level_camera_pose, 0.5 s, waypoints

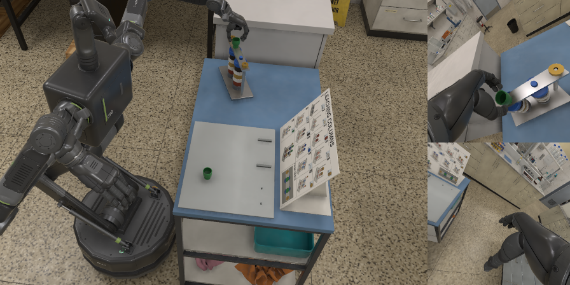R -239 856 563, 0 100 0, 95 0 -32, 96, tips 15 -12 123, 21 106 124, 4 106 125, -13 107 122, -28 104 102. L 141 1053 1537, 0 100 0, -97 0 -24, 42, tips 15 -18 124, 24 -76 125, 6 -75 125, -10 -40 62, -22 -40 57. Base. Camera 1283, 3 76 65, 100 -3 0
R440714391500600500595500468096t500500500i500500500m500500500r500500500l500500500 L535763634500600500403500476042t500500500i500500500m500500500r500500500l500500500 B500500500

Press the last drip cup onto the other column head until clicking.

L533760611500600500402500481046t500502500i500499500m501498500r500500503l500500503
